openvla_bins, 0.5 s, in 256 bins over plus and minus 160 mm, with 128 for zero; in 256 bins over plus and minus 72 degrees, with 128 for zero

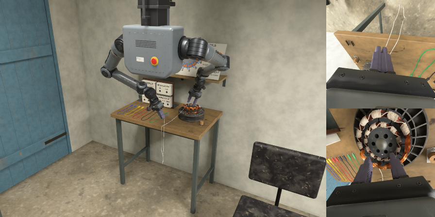R 232 -49 2064, -26 79 55, 74 53 -41, 44. L -6 60 1881, 42 81 41, -66 -4 75, 3. Base. Camera 869, 0 -93 -37

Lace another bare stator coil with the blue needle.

128 128 128 128 128 128 118 199 113 182 153 117 130 0 128 128 128
